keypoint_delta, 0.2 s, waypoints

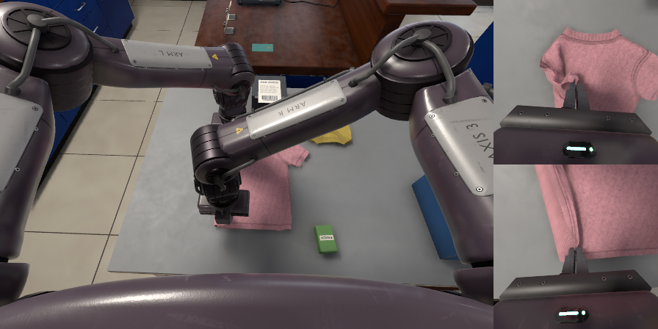R -49 583 209, 0 100 0, 100 0 -5, 3. L -35 563 421, 0 100 0, 100 0 -6, 3. Base. Head 0 57. Camera 606, 0 84 54, 100 0 0

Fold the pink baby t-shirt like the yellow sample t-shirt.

R500500500504500500495500500 L512501499495500499505500502 B500500500
